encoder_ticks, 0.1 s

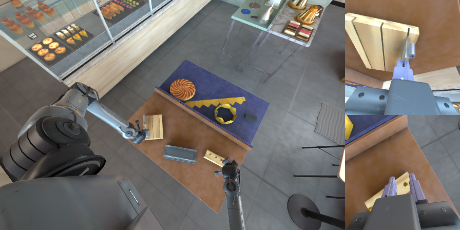R joints 16 23 -50 75 0 -50 59, 528 -176 128, 53 -5 -85, -10 -99 0, 32. L joints 16 60 -93 99 4 -60 -40, 220 396 88, 26 36 -90, -81 59 0, 3. Torso joints 712. Base. Camera 199 45 1021, 27 31 -91, 75 -66 0
2229,2311,1478,2905,2051,1480,2714,32,2232,2734,994,3179,2090,1365,1589,3,712,0,0,2048

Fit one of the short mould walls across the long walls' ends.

2229,2311,1478,2905,2051,1480,2714,32,2232,2737,994,3183,2090,1363,1589,0,712,0,0,2048
